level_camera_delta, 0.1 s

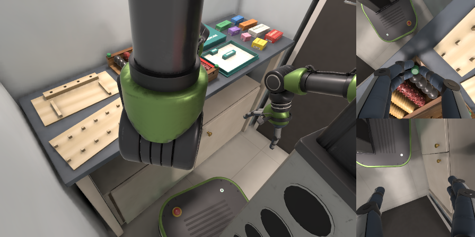R 348 625 492, -11 98 18, -50 -21 84, 126, tips 0 -75 146, 12 74 147, -12 74 147. L -26 482 519, 0 100 0, -100 0 8, 10, tips 0 15 145, 12 -12 146, -12 -11 146. Base. Camera 1350, 4 76 65, 100 -5 0

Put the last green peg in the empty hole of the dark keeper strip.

R500500500500500500500i500500500m500500500 L500493500500500500521t500512500i500488501m500483500 B500500500
